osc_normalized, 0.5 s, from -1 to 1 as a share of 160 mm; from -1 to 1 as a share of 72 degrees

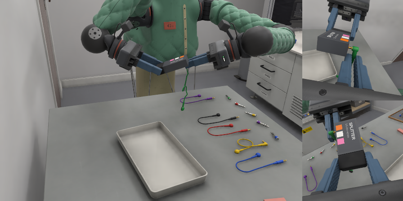R 791 -396 225, 48 78 -39, 85 -53 0, 46. L 807 -301 230, -48 -80 -37, -86 51 1, 6. Camera 1528 -729 526, -82 34 -46, 39 92 0

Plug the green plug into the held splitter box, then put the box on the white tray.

[0.000, 0.000, 0.000, 0.000, 0.000, 0.000, 0.34, 0.004, 0.010, 0.002, 0.002, 0.001, 0.000, 0.61]
